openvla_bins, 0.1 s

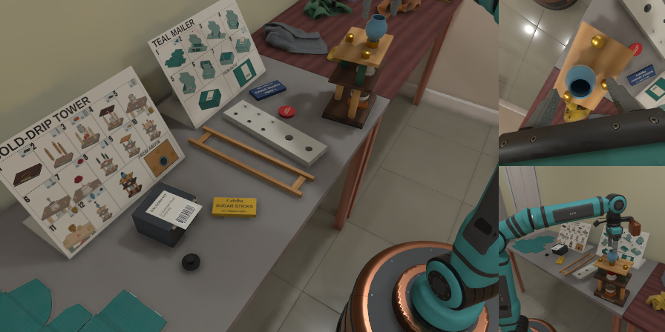R 365 -432 1083, 0 70 72, -97 16 -16, 76. Camera 821, 0 -70 -72

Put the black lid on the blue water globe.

119 135 117 128 128 128 88
